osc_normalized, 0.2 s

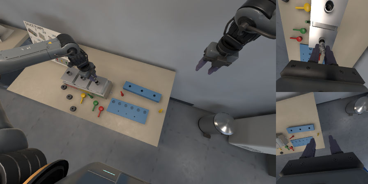R 570 -180 459, 1 0 -100, -2 -100 0, 46. L 451 426 224, 0 0 -100, 100 0 0, 22. Base. Head 19 69. Camera 213 18 868, 34 12 -93, 32 -95 0

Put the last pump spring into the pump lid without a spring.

[0.000, 0.000, 0.000, 0.000, 0.000, 0.000, 0.03, 0.000, 0.001, -0.047, 0.000, 0.000, 0.000, 0.75, 0.000, 0.000, 0.000, 0.000, 0.000]
